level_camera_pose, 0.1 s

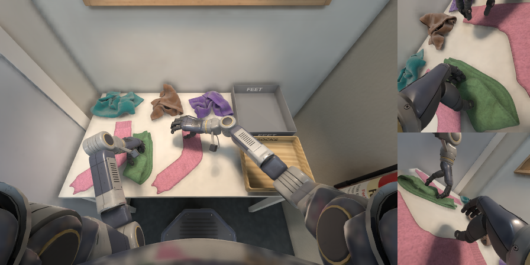R -89 643 392, -56 82 11, -80 -57 17, 50, tips 15 14 125, 21 79 126, 4 79 125, -13 80 122, -27 82 110. L -280 682 296, -7 98 -21, -30 -22 -93, 61, tips 15 -9 125, 21 -84 125, 5 -84 125, -13 -85 121, -28 -87 110. Base. Head 0 58. Camera 1508, 0 85 53, 100 0 0
R478661348444582511420443517050t500500500i500500500m500500500r500500500l500500500 L430670324493598479470478407061t500500500i500500500m500500500r500500500l500500500 B500500500 E500500

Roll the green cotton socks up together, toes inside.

L430670327493598479470478407061m499500501
